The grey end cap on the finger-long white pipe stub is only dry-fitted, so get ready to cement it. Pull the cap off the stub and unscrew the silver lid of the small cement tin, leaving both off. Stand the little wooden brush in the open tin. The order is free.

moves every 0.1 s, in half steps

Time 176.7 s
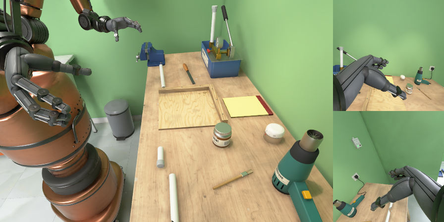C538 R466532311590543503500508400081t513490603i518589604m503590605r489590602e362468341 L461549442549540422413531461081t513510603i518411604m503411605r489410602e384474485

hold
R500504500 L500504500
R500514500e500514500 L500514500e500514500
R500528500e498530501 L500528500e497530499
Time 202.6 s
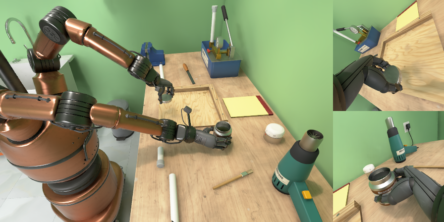C538 R547628374577534554557501418058t514504604i518574605m504575605r489574602e434574353 L495617425500600500429500430052t513495605i518431605m504430605r489434602e409533419

R503518498 L509524492499536498500
R500508500 L507524493499538498500
L506524491500538500500
L507534493500532500500
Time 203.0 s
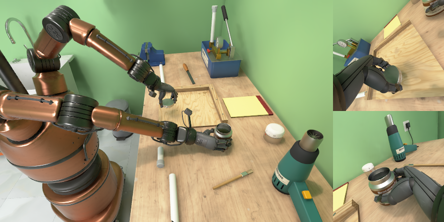C538 R548630374577534554557500418058t514504604i518574605m504575605r489574602e434577354 L497623422500600500411500455052t513495605i518431605m504430605r489434602e411533422

L507546496500524500500
L502550496
Rt503554479r501492499 L499546498
R499500498 L500532500
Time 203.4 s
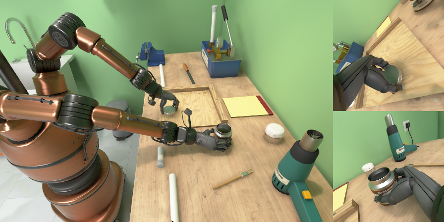C538 R548630374577534554557500418058t513504604i518574605m504575605r490574602e434577354 L497634422500600500407500462052t513495605i518431605m504430605r489434602e414538421

L501520502
L500510500
hold
hold
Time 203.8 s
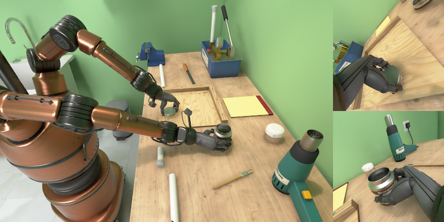C538 R548630373577534554557500418058t513504604i518574605m504575605r490574602e434577354 L498635422501600500407501462052t513495605i517432605m504430605r489435602e414540420

R500500500t502544488i498474496m500486498r501494500 L498502501t500487499i499506499m500504499
Rt500516499i499491500m500495500r500498500 L498498501t500496500i500502500m500501500r500501500
Rt500499500i500501500m500501500r500501500 Lt500501500i500499500m500499500r500499500
R496500498t500497499i501503500m500503500r500503500 L499496498t500503500i500497500m500497500r500496500
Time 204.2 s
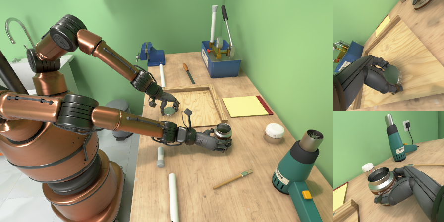C538 R548630374577534554557500418062t512502604i518575605m504576605r490575602e434577354 L497635422500600500408500462055t513497605i518430605m503429605r489434602e414540420

R484494489t500496499i501505500m500505500r500505500 L499488498t500505500i500495500m500495500r500494500
R466486477t501484497i500515498m500515499r500513500 L499476498500502500500t500513499i500485500m500485500r500480500
R448476462498500501500t500484498i499512499m500512500r500510500 L497464495497502499500t500510499i500488500m500487500
R437472457495496503500t500491499r500507500 L497458488496502500500t500505500i500490500
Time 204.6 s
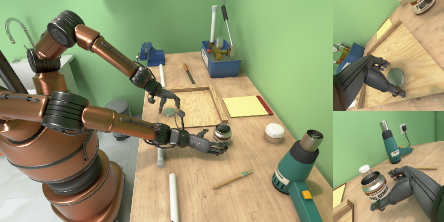C538 R539627368577535554557500418081t513487602i518589604m504589605r490587602e432570346 L497629421501600499407500463079t513508604i518417605m503415605r489415603e413536422

R443468458489490512500t500499500m499502500r500504500 L494462468490506499500
R454466465482484521500t500503501 L491470449483512496500
R457466470477480524500 L489474438481514496500
R457470470479478523500 L490476435479514497500
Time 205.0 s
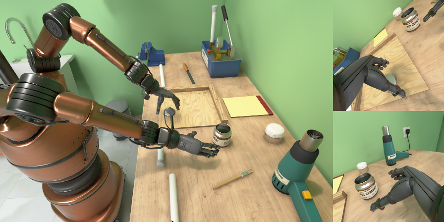C538 R529621360564553556567498426081t513489603i518589604m503590605r490590602e426553338 L496623410502599487404498471081t513507604i518414605m503414605r489414602e411531424

R456478471481476522500 L490478435478514495500
R453484471480474520500 L490484435478514495500
R451490475480472517500 L489486434479514497500
R451496475484470515500 L489490434479514497500
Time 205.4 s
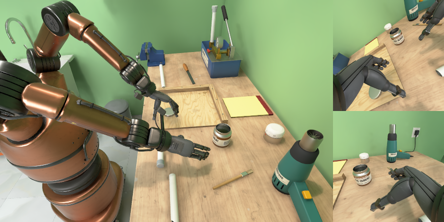C538 R518618355544569558580499440081t513489603i518589604m503590605r490590602e418543332 L493620395503596471402497481081t513507604i518414605m503414605r489414602e410529426

R449500476484468512500 L490496433481514496500
R449502476486468511500 L489500434481512496500
R450502477487468509500 L490502440481512496500
R451504479487466509500 L490504447483512496500
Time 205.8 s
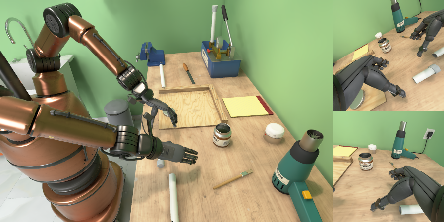C538 R507619350527577558591500458081t513489603i518589604m503590605r490590602e410542321 L492620382502591460401498490081t513507604i518414605m503414605r489414602e411530426

R453502478487464506500 L493506455485510498500
R453502478490464504500 L495506458486508497500
R453504478491464501500 L495504465489506498500
R454502480493466500500 L494504468492506498500
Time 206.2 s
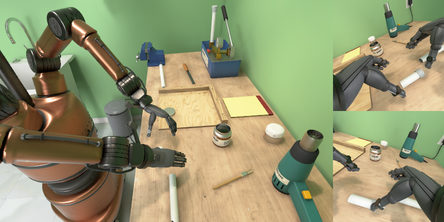C538 R495621345507583555599500487081t513489603i518589604m503590605r490590602e401549309 L490621372501587450400500497081t513507604i518414605m503414605r489414602e413533425

R460502483494472499500 L498502478493506500500
R471500488494478499500 L498502485494504499500
R485500495497488499500 L497500492
R496500498500496500500
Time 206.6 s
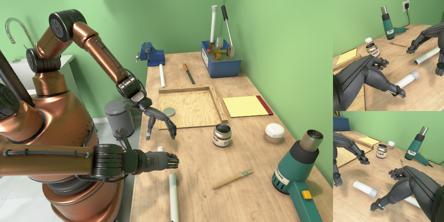C538 R490621342500585553600500500081t513489603i518589604m503590605r490590602e396554304 L490621369501585447400500499081t513507604i518414605m503414605r489414602e414534425

R500500500
L501500502498500501500
hold
hold
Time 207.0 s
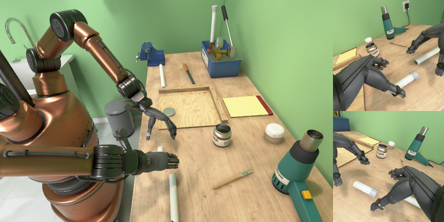C538 R490621342500585553600500500081t513489603i518589604m503590605r490590602e396554304 L490621369500585447400500499081t513507604i518414605m503414605r489414602e414534426

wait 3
Lr500502500
Lt500501500i501499500m501499501r500517499
Lt500502499i502497499m501497500r501542486
Lt500503499m502497500r502548465
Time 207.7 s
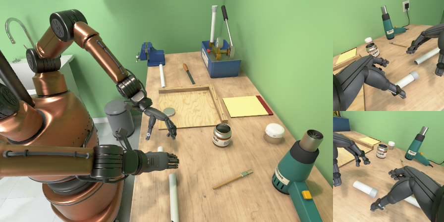C538 R490621342500585553600500500081t513489603i518589604m503590605r490590602e396554304 L490621369500585447400500499081t513509604i519413605m504412605r490445596e414534426

Lr502532456
hold
Lm500499500
Lr500500495
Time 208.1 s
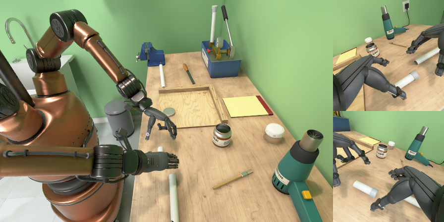C538 R490621342500585553600500500081t513489603i518589604m503590605r490590602e396554304 L490621369500585447400500499081t513510603i520413605m505411605r491466556e414534426

hold
hold
Ri501500500m501500500r499493501
Rr500468497
Ri502500500m502500500r501447476
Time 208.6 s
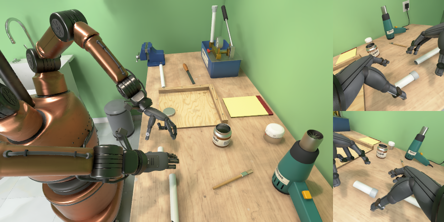C538 R490621342500585553600500500081t513489603i518589604m504590605r490569602e396554304 L490621369500585447400500499081t513510603i520413605m505410605r491466555e414534426

Rr502453460
Rr502476459
hold
Rr500501491
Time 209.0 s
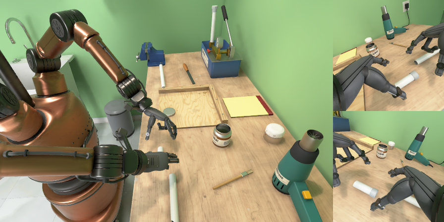C538 R490621342500585553600500500081t513489603i520589604m505590605r492533558e396554304 L490621369500585447400500499081t513510603i520413605m505410605r491466555e414534426

Rr500501496
hold
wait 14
R497506507500498500500t500516501i500486501m500489500 L498506497t500485501i500511500m500511500
R496512512t500517501i500485501m500488500 L496514493500498500500t500484501i500512500m500512500
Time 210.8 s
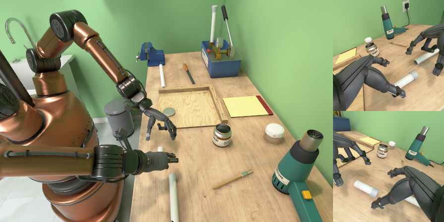C538 R490622343500585553600500501081t513492604i520586605m505588605r492534555e396554304 L490622369500585447400500499081t513507604i520415606m505413605r491466555e414535425

R495518515500496500500t500515501i500487500m500488500 L495520492500496500500t500486501i500511500m500512500
R496518517t500506500i500490500m500488500 L495522492t500488500i500510500m500512500
R496522517500498500500t500506500i500495500m500489500 L495526492500498500500t500493500i500505500m500512500
R497524514500498500500t500505500i500495500m500495500 L497526492500498500500t500494500i500504500m500505500
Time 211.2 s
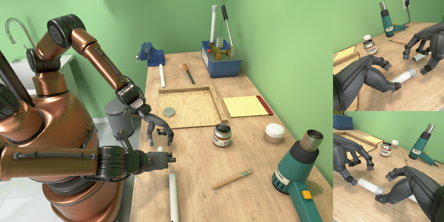C538 R489627347499585553600500503049t513508604i520570605m505570605r492534555e397556304 L489627366501585447400500497046t513489605i520430605m505431605r491466555e413538420

R496526509500498500500t500502500i500499500 L498526494t499500500m500502500e494518473
R499524506t501514499i500493500m500495499r500500499 L498524497t500496500i500502500m500501500e495516477
R499520503t500501500i500499500m500499500r500499500 L498520497t500499500i500504500m500503500e499516484
R499520503t501513498i500493499m500492498r500500499 L500518500t500496500i500502500e502514492
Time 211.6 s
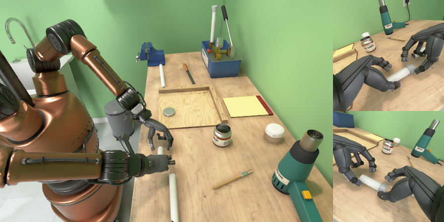C538 R489632348498585553600500504039t513516604i520566605m505567605r492534555e398560304 L489632365501585447400500497042t513487605i520433605m505433605r491466555e413541416

R499516503t499495500i500502500m500501500r500500501 L500516500t500501500i500502500e503512493
R498514501 L500514500t500501500e501510494
R498512501 L500512500e501510494
R500512500 L499512498e501510494
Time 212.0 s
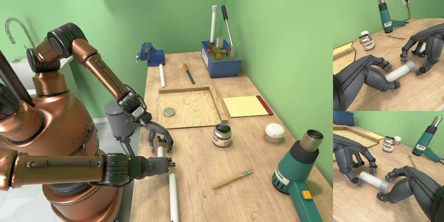C538 R488635348498585553600500503043t512512604i520567605m505568605r492534556e399562304 L489636365501585447400500497041t513488605i520434605m505434605r491466555e413544415

R500508500 L500508500e501506497
R500504500 L500504500e501504497
R498502501 Le500502500
L500502500
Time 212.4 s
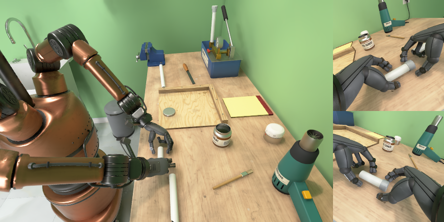C538 R489636348499585553600499503044t512512604i520567605m505568605r492534556e399563304 L489636365502585447400500497041t513488605i520434605m505434605r491466555e413545414

Rm500500501
Lm500499500
Rt500505500i500495500m500496501 Lt500495500i500505500m500505500
R499498503m500495500 L500500500
R499496503t500505500i500495500m500495500 L502500499t500495500i500505500
R501494502t500504500i500495500m500495500 Lt500495500i500505500m500505500
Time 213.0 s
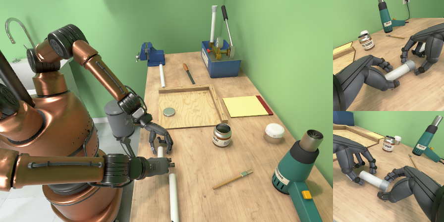C538 R489636348498585553600500503035t512516604i520562605m505564605r492534556e399562304 L489636365502585447400500497032t513483605i520438605m506438605r491466555e414545414

Rt500504500i500495500m500495500 Lt500495500i500505500m500505500
Ri500495500m500495500 Lt500495500i500506500m500505500
Rt500504500i500495500m500495500 Lt500495500i500506500m500505500
Ri500495500m500495500 Lt500495500i500506500m500505500
